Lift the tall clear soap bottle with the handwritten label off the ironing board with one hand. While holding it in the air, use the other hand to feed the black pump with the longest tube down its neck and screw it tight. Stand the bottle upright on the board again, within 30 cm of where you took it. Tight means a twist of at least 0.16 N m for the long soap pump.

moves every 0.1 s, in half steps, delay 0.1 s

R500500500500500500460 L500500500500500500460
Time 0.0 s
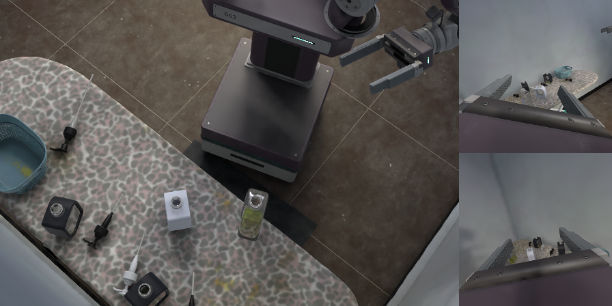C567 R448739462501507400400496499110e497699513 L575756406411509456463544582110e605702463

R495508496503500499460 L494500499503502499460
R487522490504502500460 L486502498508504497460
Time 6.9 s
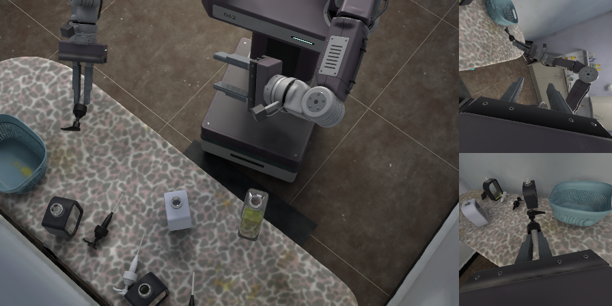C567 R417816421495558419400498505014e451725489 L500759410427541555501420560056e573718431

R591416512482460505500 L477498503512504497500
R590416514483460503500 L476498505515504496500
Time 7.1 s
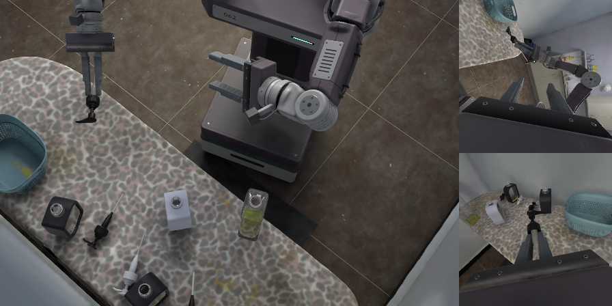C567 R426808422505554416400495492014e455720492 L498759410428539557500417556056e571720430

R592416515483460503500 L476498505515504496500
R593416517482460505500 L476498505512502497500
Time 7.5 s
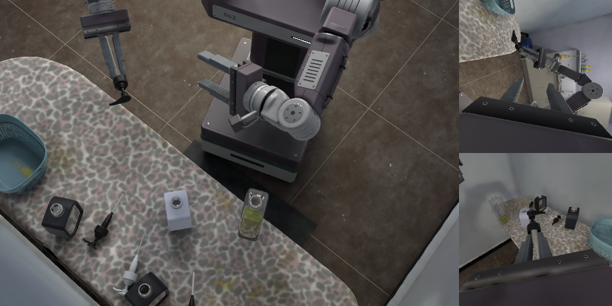C567 R442793424523546414405490469014e463712497 L493758410431536563499413549056e566726426

R590418518485460504500 L486498502510502498500
R586422519485462504500 L489498504507502499500
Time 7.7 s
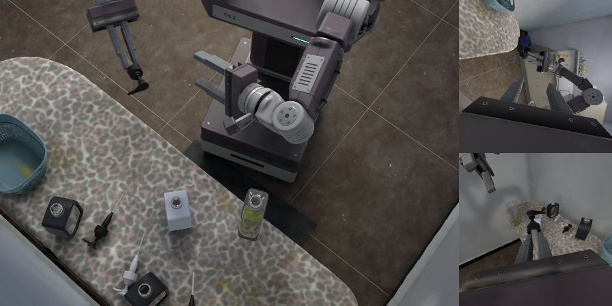C567 R453783427536541416412485455014e468709499 L491758411432534565498411545056e564729424

R575430518486466502500 L492498503504500500500
R558446517488474501500 L495498502503500499500
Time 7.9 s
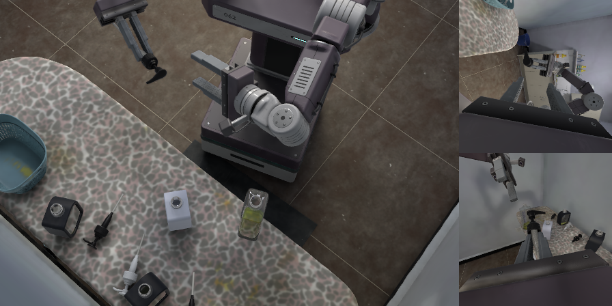C567 R461775429546538420419481445014e473706500 L489758411433533567497409542056e563731423

R541462512491480500500 L497498501503500499500
R524480506 L499498502
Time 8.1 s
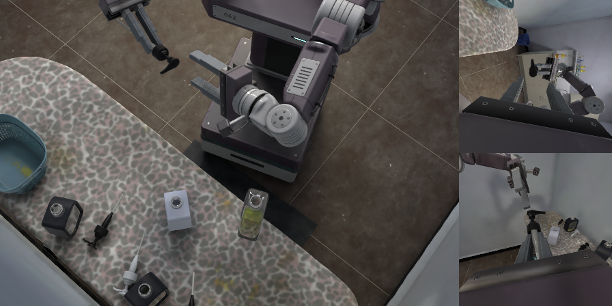C567 R467770430552535422424479439014e476705501 L489758411433533567497409542056e562732423

hold
hold
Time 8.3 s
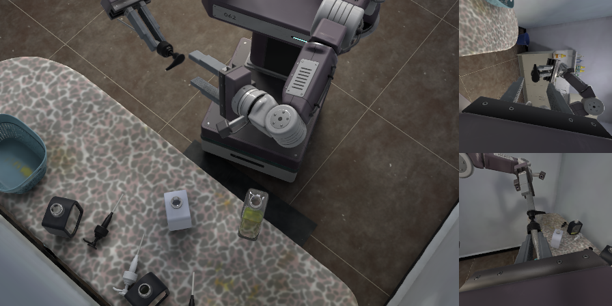C567 R468769430555535424426478437014e476705501 L488758411433533567497409541056e562733422

hold
R502498501499500502500 L490502513
L477508527
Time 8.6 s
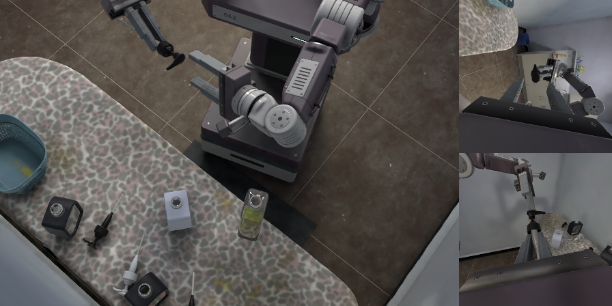C567 R468769431555534424426478437014e476705501 L488758411433532567497409541056e562732422

L459516543
R501498503 L449524556
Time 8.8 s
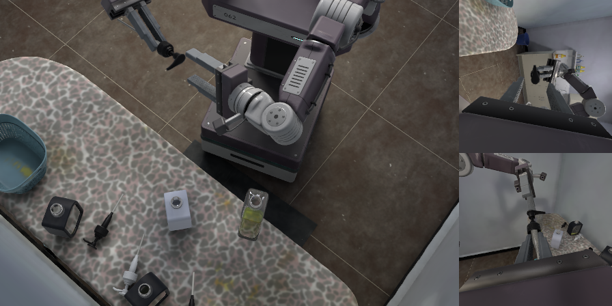C567 R469769430555535424426478437014e477705501 L486759413433532567497409541056e561731424

L444526561
L449524556
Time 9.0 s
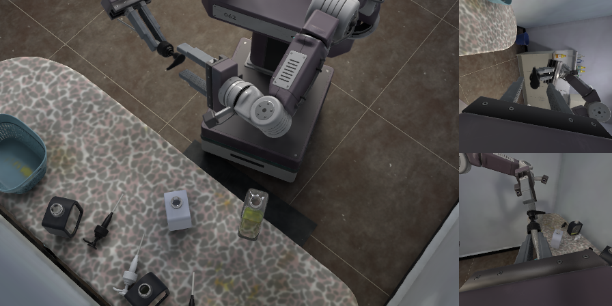C567 R468769430555535424426477437014e477705501 L480762419433532567497409541056e559729427

L461518544
L474514530500498500500
